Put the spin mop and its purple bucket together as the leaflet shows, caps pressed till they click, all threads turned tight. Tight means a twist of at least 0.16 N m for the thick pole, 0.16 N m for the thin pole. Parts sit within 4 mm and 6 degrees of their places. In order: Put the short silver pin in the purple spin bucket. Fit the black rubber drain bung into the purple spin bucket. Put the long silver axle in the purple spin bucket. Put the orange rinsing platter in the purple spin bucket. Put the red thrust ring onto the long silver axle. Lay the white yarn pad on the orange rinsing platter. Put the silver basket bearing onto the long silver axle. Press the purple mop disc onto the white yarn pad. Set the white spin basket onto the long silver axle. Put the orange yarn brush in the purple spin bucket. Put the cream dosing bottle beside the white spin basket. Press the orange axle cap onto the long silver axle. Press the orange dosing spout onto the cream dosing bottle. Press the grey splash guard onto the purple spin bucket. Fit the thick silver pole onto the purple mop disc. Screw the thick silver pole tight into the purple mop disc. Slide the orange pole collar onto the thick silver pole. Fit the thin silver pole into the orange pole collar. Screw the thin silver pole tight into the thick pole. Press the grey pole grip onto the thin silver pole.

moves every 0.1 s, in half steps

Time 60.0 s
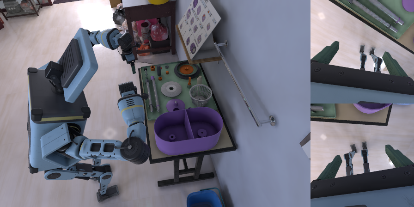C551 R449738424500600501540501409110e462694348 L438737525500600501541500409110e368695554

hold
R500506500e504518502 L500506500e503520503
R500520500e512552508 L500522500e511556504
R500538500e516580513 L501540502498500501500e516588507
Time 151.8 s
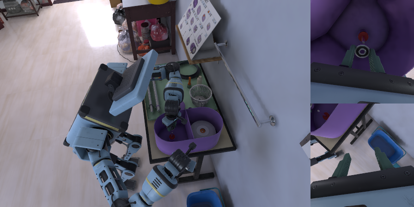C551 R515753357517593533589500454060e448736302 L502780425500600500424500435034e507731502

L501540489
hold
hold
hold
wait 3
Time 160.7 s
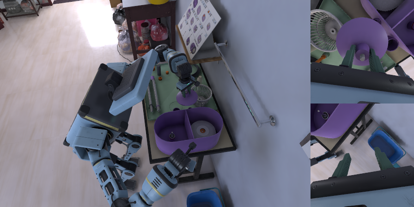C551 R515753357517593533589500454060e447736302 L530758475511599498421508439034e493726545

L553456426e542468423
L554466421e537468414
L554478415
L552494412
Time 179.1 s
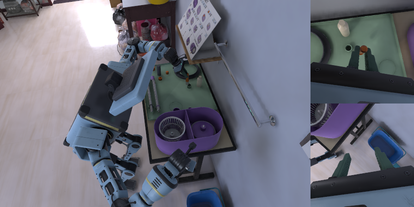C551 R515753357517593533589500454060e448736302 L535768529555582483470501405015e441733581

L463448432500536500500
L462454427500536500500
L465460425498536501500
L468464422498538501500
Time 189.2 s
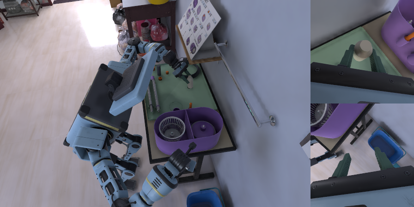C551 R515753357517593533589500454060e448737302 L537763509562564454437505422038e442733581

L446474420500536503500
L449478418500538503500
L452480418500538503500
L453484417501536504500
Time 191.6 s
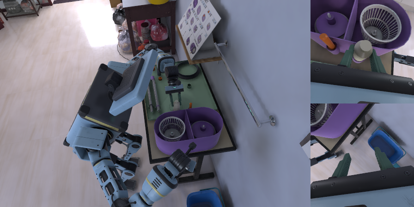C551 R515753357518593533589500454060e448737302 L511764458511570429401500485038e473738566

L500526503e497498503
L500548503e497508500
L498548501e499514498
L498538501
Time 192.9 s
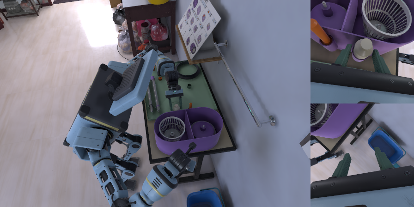C551 R515753357517593533589500454060e448737302 L511774459510571430401500485052e472741567

L494462536
L492448562504496502500
L491448583510490505500
L492460596513486510490
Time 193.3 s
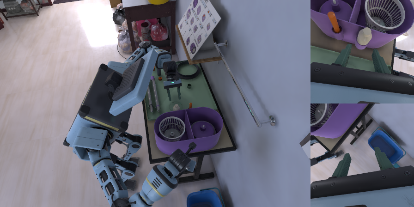C551 R515753357518593533589500454060e448737302 L509764474512574434402498480052e463736573

L491476604516484510500
L492494609517482511500
L493506610517480511500
L493518610517480511500
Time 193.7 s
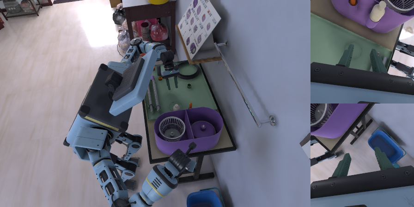C551 R515753357518593533589500454060e448737302 L508763497514582445406494466042e447733579

L493526610517480511500
L495532609517482511500
L494536605517482511500
L494542605519480510500e455498506
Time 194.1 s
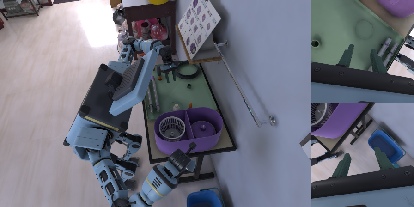C551 R515753357518593533589500454060e448737302 L506770521514590458413491452042e434731582

L494544605519480510500e463502503
L493544603519480510500
L491546601520480512500
L491546601517480511500
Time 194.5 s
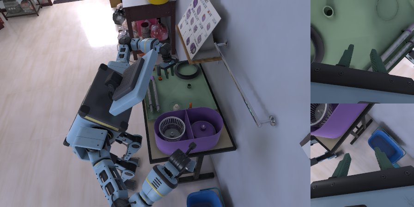C551 R515753357517593533589500454060e448737302 L505780543512596473422492438042e426730582

L493546603517480511500
L491546601519480510500
L491546601519480510500
L491546601519480510500e500502500
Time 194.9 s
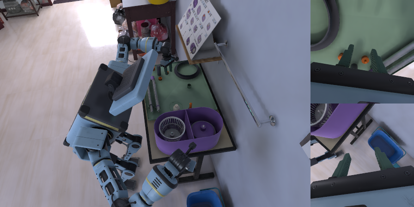C551 R515753357518593533589500454060e448737302 L503790566507599487433495426042e423728582

L493548600520480512500e506504500
L492546590519482510500e508504501
L492542575515486508500
L497530549510492505500
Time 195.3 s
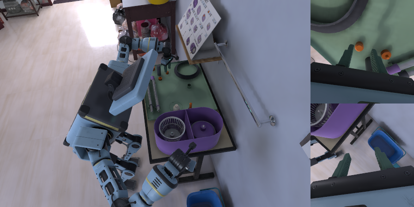C551 R515753357518593533589500454060e448736302 L501800584500600499442499418042e425729582

L498514523
hold
hold
hold
hold
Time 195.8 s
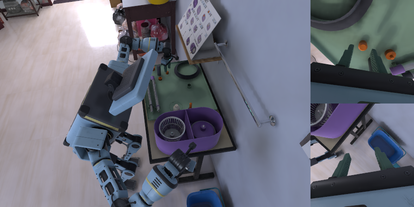C551 R515753357517593533589500454060e448736302 L501801585500600500443500418042e425729582

L499524498500498500500
L497548497
L497546497
L499530498
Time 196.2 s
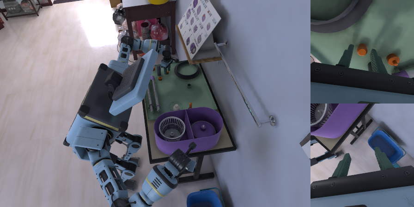C551 R515753357517593533589500454060e448736302 L500808585500600500443500418042e427730582

L498512501
L498504501
hold
L500500500500500500460
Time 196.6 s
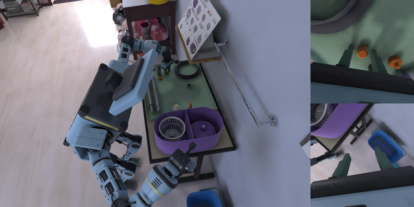C551 R515753357518593533589500454060e448736302 L500810585500600500443500418042e427730582

L500500500500500500460
L500500500500500500467
hold
hold
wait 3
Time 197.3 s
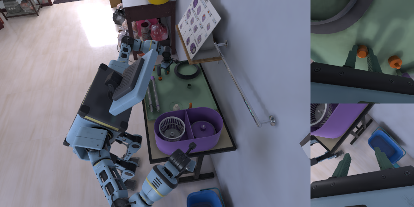C551 R515753357517593533589500454060e448736302 L500810585500600500443500418025e427730582

L501468489
L501438476
L502424456
L502424438
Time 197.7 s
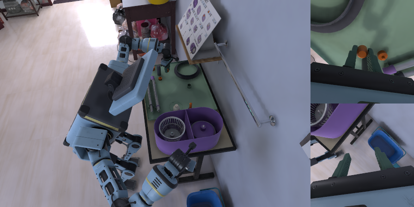C551 R515753357518593533589500454060e448736302 L500797578500600500443500418025e425729582

L502430425e500504500
L503436419497502500500e510506499
L505440412494506500500e514510501
L505446410493506498500
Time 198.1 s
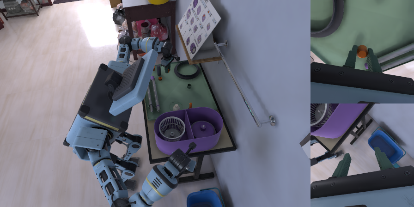C551 R515753357518593533589500454060e448736302 L501783560501600498441499419025e426730582

L505454404493508498500
L506460401494508500500
L506464398494508500500
L503468398493508498500
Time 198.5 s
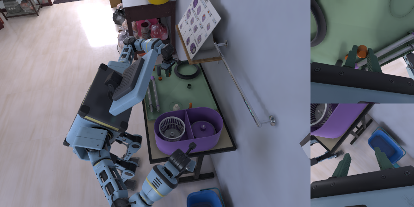C551 R515753357517593533589500454060e448736302 L502774538502600494437497423025e435731582

L500470398493508498500
L499472399494508500500
L496474399496508501500
L495472397497508500500
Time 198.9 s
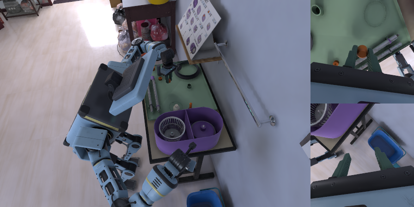C551 R515753357517593533589500454060e448736302 L502768516502600491432495427025e450733578

L492470400497506500500
L489470400497506500500e587494458
L487474398498506501500
L487474398498506501500
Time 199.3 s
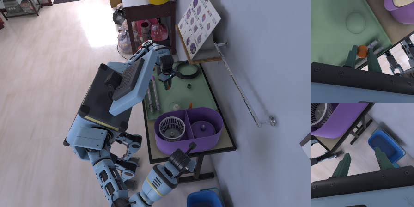C551 R515753357517593533589500454060e448736302 L499762493502600490429494430025e470732569

L487478398500504500500
L489482397500504500500
L493490396501504502500e581480410
L496496396501504502500e573484404
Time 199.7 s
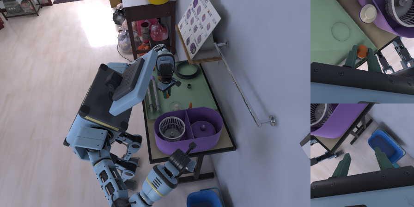C551 R515753357517593533589500454060e448737302 L497758471501600492427495432025e489729551

L502502397503504500500e565488401
L506508398503504500500
L509518399503504500500
L510526400504504502500e534478404
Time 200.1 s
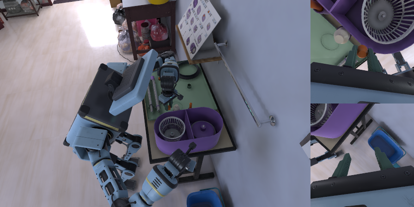C551 R515753357517593533589500454060e448736302 L498761448500600495425497434025e502728528

L514534405506502500500e525476408
L515542409504502499500
L515558419504502499500
L516570432503500500500
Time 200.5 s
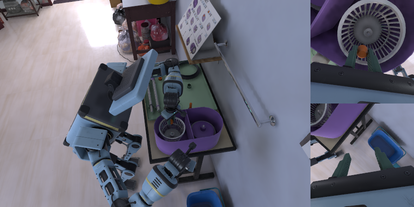C551 R515753357517593533589500454060e448736302 L502772430500600500424500435025e507727508

L513572453
L507566474500500500500
L502540490
L502514499
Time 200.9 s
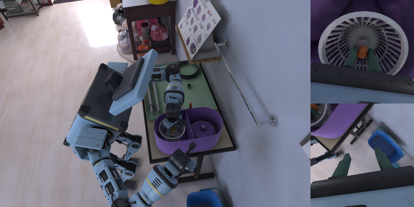C551 R515753357517593533589500454060e448736302 L503783424500600500424500435025e507734501

hold
hold
L498508501
L494516500
L496518498
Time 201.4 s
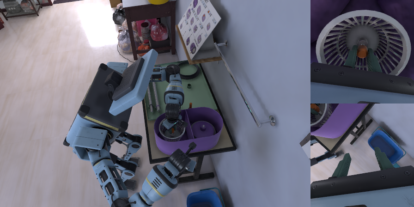C551 R515753357518593533589500454060e448736302 L503785424500600500424500435025e507735501

L499516498
L500514500
L500514500
hold
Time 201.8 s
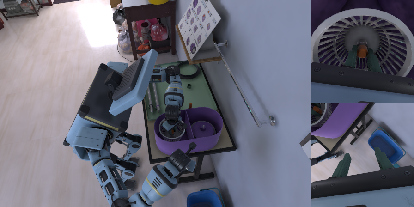C551 R515753357517593533589500454060e448736302 L502788424500600500424500435025e507737501

hold
L498500501
hold
L500502500
L500508500e501496502
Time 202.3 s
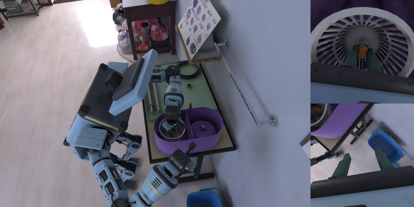C551 R515753357518593533589500454060e448736302 L502788424500600500424500435025e507737501

L500514500
L500514500
L500516500
L500522500
